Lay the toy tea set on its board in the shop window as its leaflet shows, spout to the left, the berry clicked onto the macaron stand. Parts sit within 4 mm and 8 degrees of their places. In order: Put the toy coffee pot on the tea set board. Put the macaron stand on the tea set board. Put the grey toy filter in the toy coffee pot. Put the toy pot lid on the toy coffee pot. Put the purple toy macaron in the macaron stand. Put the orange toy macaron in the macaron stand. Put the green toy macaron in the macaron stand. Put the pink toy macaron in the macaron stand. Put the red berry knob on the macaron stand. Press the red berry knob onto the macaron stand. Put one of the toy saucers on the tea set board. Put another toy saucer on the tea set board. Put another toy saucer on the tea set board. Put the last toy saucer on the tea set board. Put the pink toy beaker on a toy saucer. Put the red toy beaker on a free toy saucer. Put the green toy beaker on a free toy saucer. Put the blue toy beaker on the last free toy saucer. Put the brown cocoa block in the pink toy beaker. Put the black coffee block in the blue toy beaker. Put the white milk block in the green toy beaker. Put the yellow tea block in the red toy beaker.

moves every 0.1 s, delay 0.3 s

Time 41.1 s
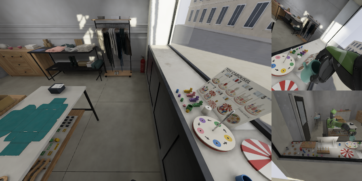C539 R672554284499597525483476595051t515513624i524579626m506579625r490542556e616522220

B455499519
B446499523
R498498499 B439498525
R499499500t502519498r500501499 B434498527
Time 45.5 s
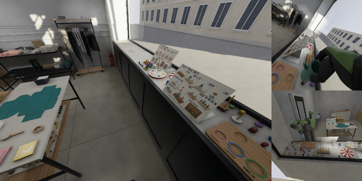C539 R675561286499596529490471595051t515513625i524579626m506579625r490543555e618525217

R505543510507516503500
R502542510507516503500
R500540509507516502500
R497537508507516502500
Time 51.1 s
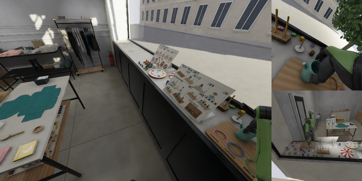C539 R660626312504600501599496515057t515510625i524582625m506582625r490543555e601608248

Rr500499505
Rr500499505
Rr500499504
Rt500501500r500499503
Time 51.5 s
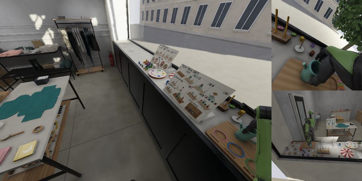C539 R660626312504600501599496515068t515505625i524588626m506588625r490542560e601608248

R500496501
R501489501
R506482501r500500501
R515477502500501501500
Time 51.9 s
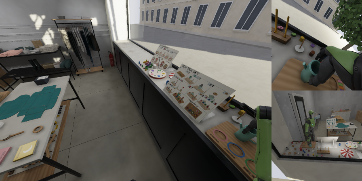C539 R660626312504600501599496515068t515505625i524588626m506588625r490540565e601608248

R522478503499501502500
R527484503499501503500
R525491503500500502500
R520495502500499501500
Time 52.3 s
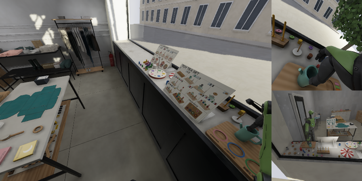C539 R664618313503600501599497514068t515506625i524588626m506588625r490540566e603604251

R512497501
R506498500
hold
hold
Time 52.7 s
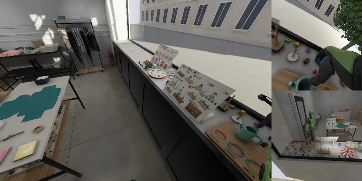C539 R673615314499600500599501515068t515506625i524588626m506588625r490540566e606594256

hold
B504500501
B516500501
R499501502 B532500499
B546499493
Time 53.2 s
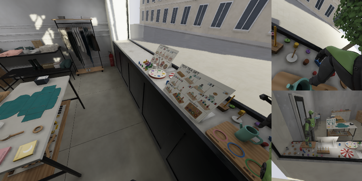C539 R674615314500600500599500515068t515506625i524588626m506588625r490540566e606593257

B552499490
B550498492
B541498492
B527498493
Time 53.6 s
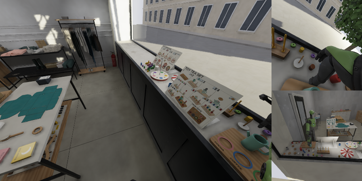C539 R675614314500600500599500515068t515506625i524588626m506588625r490540566e607594257

hold
hold
hold
hold
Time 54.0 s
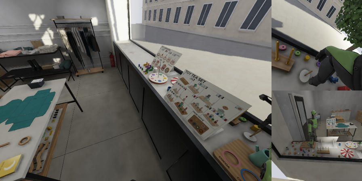C539 R674615314500600500599500515068t515506625i524588626m506588625r490540566e606593256

hold
hold
hold
hold
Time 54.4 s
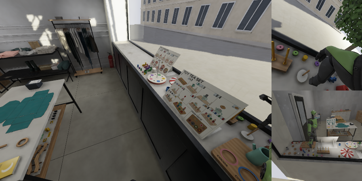C539 R674615314500600500599500515068t515506625i524588626m506588625r490540566e606593258

hold
hold
R501509501 B500500500
R502519500
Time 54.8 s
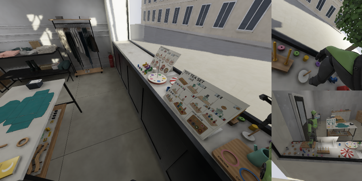C539 R674615314500600500599500515068t515506625i524588626m506588625r490540566e606593257

R502527500
R501529501
R500531501
R500530501
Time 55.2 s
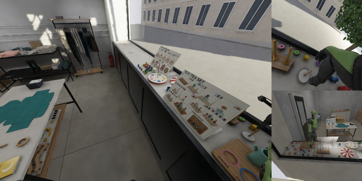C539 R675619314500600500599500515068t515506625i524588626m506588625r490540566e606595256

R500529500
R500528500500499500500
R500528500500498500500
R500527500
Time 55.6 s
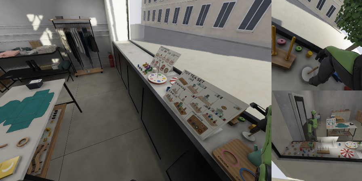C539 R675631314500600500599500515068t515506625i524588626m506588625r490540566e604599255

R499521500
R499516500500499500500
R500508501
R500503500
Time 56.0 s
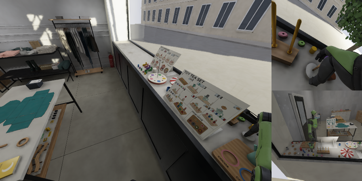C539 R675642314500600500599500516068t515506625i524588626m506588625r490540566e602602254

hold
R500500500
hold
hold
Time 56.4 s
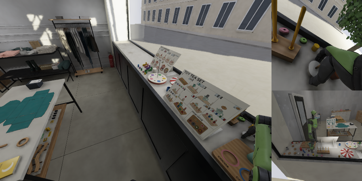C539 R675647314499600500598501517068t515506625i524588626m506588625r490540566e602603254

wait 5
Rt500504500i500496500m500495500
hold
Ri500496500m500495500
Rt500504500i500495500m501495500
Rm501495500
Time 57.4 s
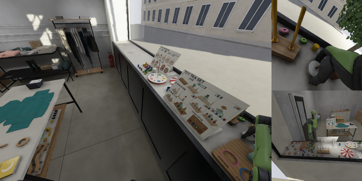C539 R675647314499600500598501517064t515507625i524586626m506586625r490540566e602603254

Rt500504500i500495500m500495500
Rt500499500i500495500m500499500
Ri500495500
Rt500501500i500499500m500499500
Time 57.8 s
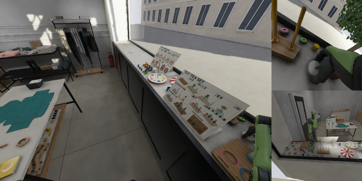C539 R675647314499600500598501517055t515511625i524581626m507580626r490540566e602603254

Rt500508499i499499499m500496499r500500499
Rt501513499i499497500m500494499r500500497
Rt501515498i499495499m500493498
R500495500t501513499i500494499r500500497
